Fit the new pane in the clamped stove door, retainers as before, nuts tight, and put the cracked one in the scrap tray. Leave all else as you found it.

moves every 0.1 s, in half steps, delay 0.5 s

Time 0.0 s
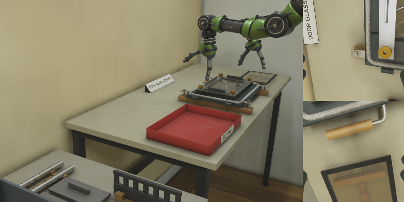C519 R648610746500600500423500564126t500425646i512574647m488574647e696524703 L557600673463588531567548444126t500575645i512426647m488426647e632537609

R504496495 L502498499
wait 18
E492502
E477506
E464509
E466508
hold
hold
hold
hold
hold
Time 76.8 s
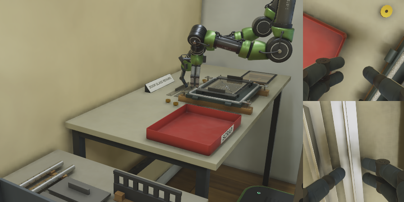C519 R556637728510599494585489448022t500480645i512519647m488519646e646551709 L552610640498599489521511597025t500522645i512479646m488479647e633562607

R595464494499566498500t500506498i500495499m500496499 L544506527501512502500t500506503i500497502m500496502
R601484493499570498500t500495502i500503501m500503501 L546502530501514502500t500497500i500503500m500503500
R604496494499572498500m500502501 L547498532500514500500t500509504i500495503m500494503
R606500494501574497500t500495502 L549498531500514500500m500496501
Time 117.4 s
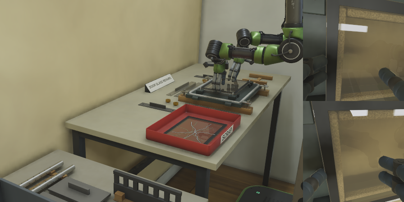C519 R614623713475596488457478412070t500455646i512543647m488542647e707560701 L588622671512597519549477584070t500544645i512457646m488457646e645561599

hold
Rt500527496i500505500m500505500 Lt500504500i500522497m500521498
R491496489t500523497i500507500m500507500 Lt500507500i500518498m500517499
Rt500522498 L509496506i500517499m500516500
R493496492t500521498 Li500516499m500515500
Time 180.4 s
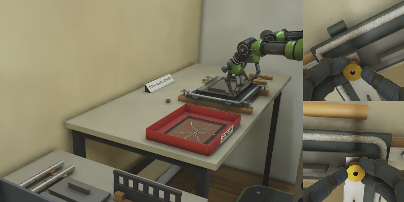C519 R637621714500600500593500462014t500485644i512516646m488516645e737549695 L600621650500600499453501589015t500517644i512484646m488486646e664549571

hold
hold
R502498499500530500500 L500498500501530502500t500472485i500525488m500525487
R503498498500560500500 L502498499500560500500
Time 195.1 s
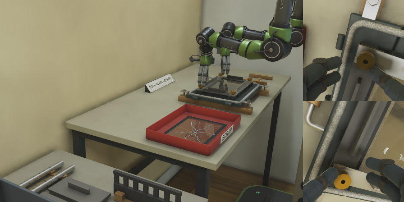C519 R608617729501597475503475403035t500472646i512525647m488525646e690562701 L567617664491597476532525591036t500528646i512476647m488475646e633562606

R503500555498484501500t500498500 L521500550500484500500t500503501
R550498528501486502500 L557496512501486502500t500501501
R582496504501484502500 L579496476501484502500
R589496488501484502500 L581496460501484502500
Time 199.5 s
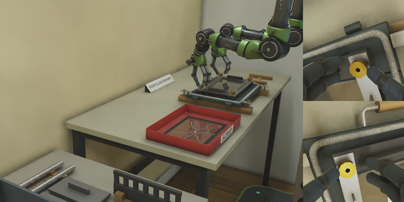C519 R602618734521597485578474444035t500472645i512525647m488525646e686562703 L564618671515597479447525581035t500527646i512475647m488475646e629562610

R483498429t500500499 L459498440t500500501
R442498444t500498500 L427500465t500501500
R421502482 L417502510
R435500521 L446502542t500504500
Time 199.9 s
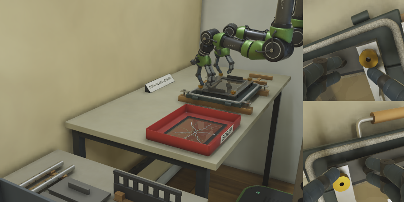C519 R609618736521597485578474443034t500474646i512525647m488525646e690562701 L571618670514597479447525581034t500527645i512475647m488475646e632562607

R482500544 L497500549
R533498550498500501500 L549498538
R568496550 L581496526t500499500
R574496530 L579496503t500499500
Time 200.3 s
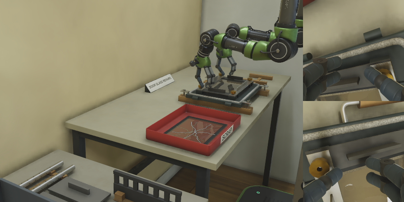C519 R606618726521597486579475443032t500475645i512525647m488525646e692562701 L565618661514597480447525581032t500524645i512475647m488475646e635562605

R562500490 L554498470t500496500
R527500451t500505499 L507500446t500497500
R478500429t500501500 L455500441t500499500
R441500442 L424502467
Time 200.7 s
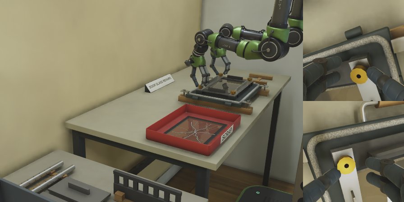C519 R602618733521597485579474444036t500472646i512525647m488525646e686562703 L564618670515597479447525581036t500529645i512475647m488475646e630562609

R420502480 L416502509
R437502519 L445502540t500504501
R482500544 L498500548
R533500550 L549498538
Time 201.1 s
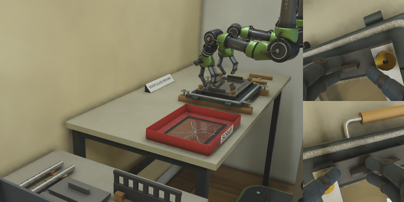C519 R611618731520597485579475444033t500474645i512525647m488525646e694562700 L572618665514597479447525581033t500526645i512475647m488475646e636562604

R566496551 L583496525
R574496530 L579494503
R562500490t500505499 L554498470t500496499
R527500451t500505499 L507500446t500496499
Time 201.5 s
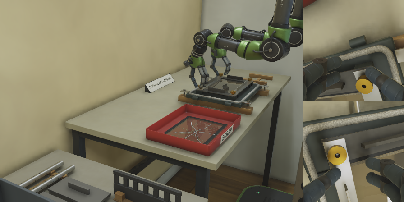C519 R599618730522596485578474444034t500474645i512525647m488525646e685562703 L560618667515597479447526581034t500526646i512475647m488475646e629562610

R478500429t500502500 L455502441t500499500
R441500442t500500501 L424502467
R420502480t500497501 L416502509
R437502519 L445502540t500504501
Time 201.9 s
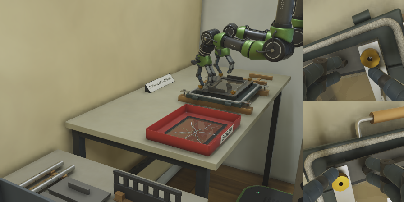C519 R609618736521597485579474444036t500472646i512525647m488525646e690562701 L571618670514597479447525581036t500528646i512475647m488475646e633562606

R482500544t500499500 L498500548
R533498550 L549498538
R566496551 L581496526
R573496528 L579496503
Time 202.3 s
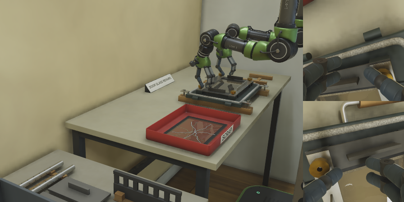C519 R604618726521597485579475444033t500475646i512525647m488525646e689562702 L563618662515597480447525581032t500524645i512475647m488475646e632562607

R562500490t500505499 L554498470t500496499
R527500451t500505499 L507500446t500496499
R478500429t500501499 L455500441t500498500
R441500442 L424502467
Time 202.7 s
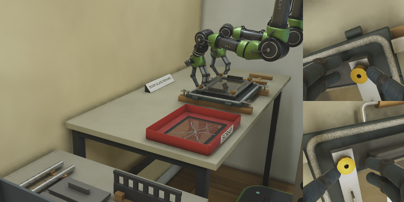C519 R602618733521597485579474444036t500472646i512525647m488525646e686562703 L564618670514597479447525581036t500528646i512475647m488475646e630562609

R420502480 L416502509t500502500
R435502521t500498501 L445502540t500505501
R482500544 L498500548
R533498550 L549498538t500501500
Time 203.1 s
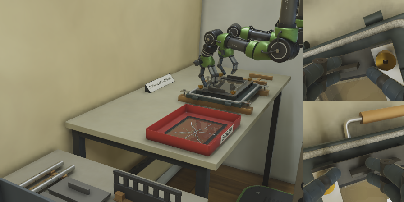C519 R611618731521597485579475444033t500475645i512525647m488525646e694562700 L572618665514597479447525581033t500526645i512475647m488475646e636562604

R568496550 L581496526
R573496528 L579494503
R561500489 L554498470t500496499
R527500451t500505499 L507500446
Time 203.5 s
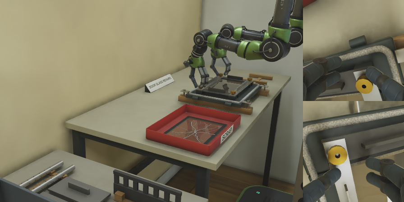C519 R599618729521597485578474444034t500474645i512525647m488525646e686562703 L560619666515597479447526581034t500526645i512475647m488475646e630562609

R479500431t500502499 L455502441t500499500
R442500444 L425502466
R420502480t500498500 L416502509
R434502519t500497501 L445502540t500504501
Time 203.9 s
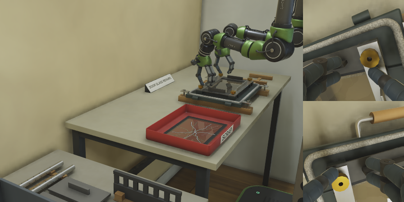C519 R609618736521597485579474444036t500472646i512525647m488525646e690562701 L571618670514597479447525581036t500528646i512475647m488475646e633562606

R482500544 L497500549
R533498550 L549498538t500501500
R568496550 L581496526
R573496528t500501500 L579494503
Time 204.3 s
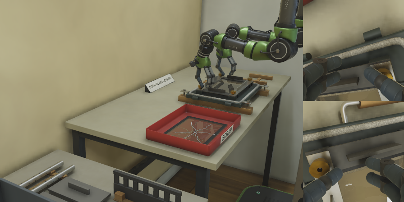C519 R606618726521597485579475444032t500476645i512525647m488525646e692562701 L565618662515597480447525581031t500523645i512475647m488475646e635562605

R561500489t500505499 L554498470t500496500
R527500451t500505499 L507500446
R478500429t500501500 L455502441
R441500442 L424502467
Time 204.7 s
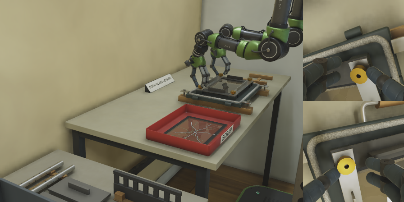C519 R602618734521597485578474444036t500471646i512525647m488525646e686562703 L564619670514597479447525581036t500528646i512475647m488475646e630562609

R420502480 L416502509t500502500
R434502522 L443502541t500505500
R476500549t500499500 L494500553t500503500
R513498548 L530496542t500501500
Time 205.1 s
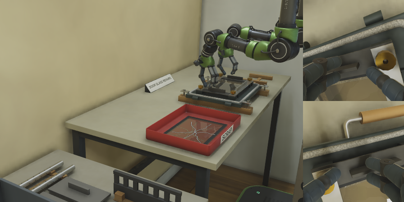C519 R611618731521597485579475444033t500475645i512525647m488525646e694562700 L572618665514597479447525581033t500526646i512475647m488475646e636562604

R525496529 L536496520
R520496509 L522496505
R507498500
Lt500498500
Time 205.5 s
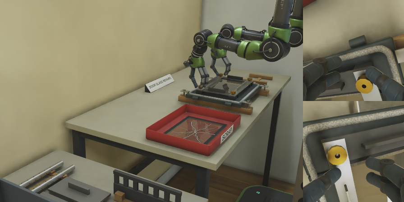C519 R599619730521596485578474444034t500474646i512525647m488525646e684562703 L560619667515597479447526581034t500527645i512475647m488475646e628562610

Rt500503499
R516500507t500504499 L516500500t500497500
R543500521 L548500502t500497500
R560500515 L564500489
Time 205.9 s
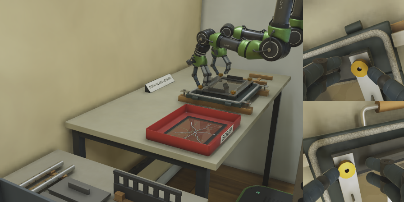C519 R602618734520597485579475444036t500471646i512525647m488525646e686562703 L564618670514597479447525581036t500528646i512475647m488475646e629562609

R559500485t500504499 L550500463
R528498450t500503500 L510500443t500496499
R481498430t500500501 L458500442t500500499
R441500442t500499501 L425500466t500501500
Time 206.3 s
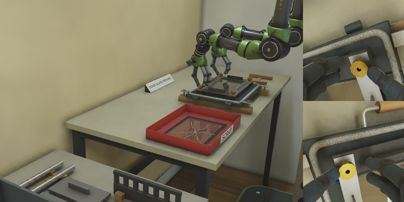C519 R603618735521597485579474444035t500472646i512525647m488525646e686562703 L565618671515597479447525581036t500528646i512475647m488475646e630562609

R419502479t500496501 L417502510
R434502519t500495501 L445502540t500505501
R480500545t500498500 L497500549t500502500
R531498551 L549498538
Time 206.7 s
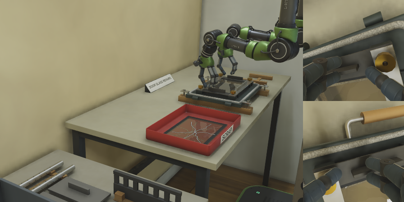C519 R611618732521597485579475444032t500476645i512525647m488525646e694562700 L571618665514597479447525581032t500524645i512475647m488475646e636562604

R566496551 L583496525
R573496528 L581496502
R561500489t500503499 L554498470t500496500
R524500451t500503499 L506500447t500495500
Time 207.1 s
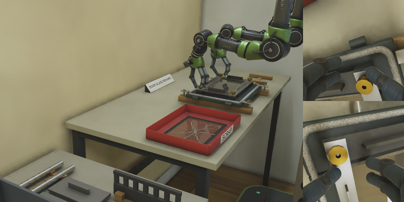C519 R599619729521597485578474444034t500474646i512525647m488525646e686562703 L559619666515597479447526581034t500526645i512475647m488475646e630562609

R476500430t500501500 L453500442t500498500
R440500443 L424502467
R419502479 L415502507t500503500
R434502519t500495501 L444502539t500505501
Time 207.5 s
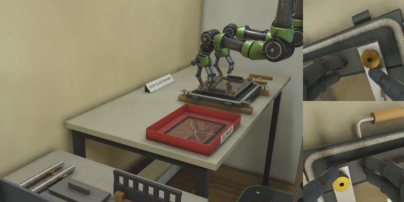C519 R609618736521597485579474444035t500472646i512525647m488525646e690562701 L571619670514597479447525581036t500528645i512475647m488475646e633562606

R480500545t500498500 L498500548
R531498551 L549498538t500501500
R568496550 L583496525
R573496528 L579496503t500499500
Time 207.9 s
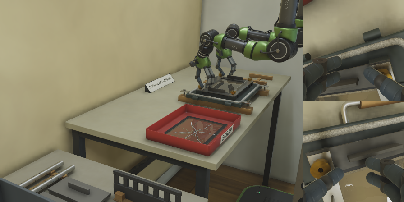C519 R606618726521597485579475443031t500477645i512525647m488525646e692562701 L565618662514597480447525581030t500523645i512475647m488475646e635562605

R561500489t500503500 L556500469
R525500452t500504500 L507500446t500495499
R476500430t500501500 L453500442t500499500
R440500443 L424502467
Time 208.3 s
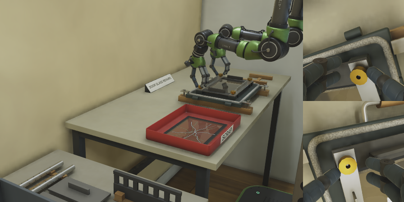C519 R602619734521597485578474444035t500472645i512525647m488525646e685562703 L564619669515597479447525581036t500528646i512475647m488475646e629562609

R419502479 L418502508
R434502519t500495501 L445502540t500504501
R480500545t500498500 L494500553
R531498551 L530498542
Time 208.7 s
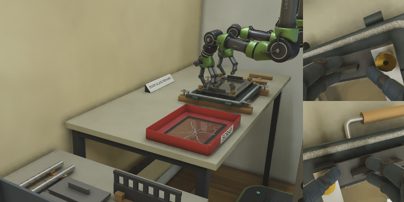C519 R611618732521597485579475444033t500475645i512525647m488525646e694562700 L572618665514597479447525581033t500525645i512475647m488475646e636562604

R566496551 L537496522
R573496528
R559500490t500503500
R524500451t500503500 Lt500498499
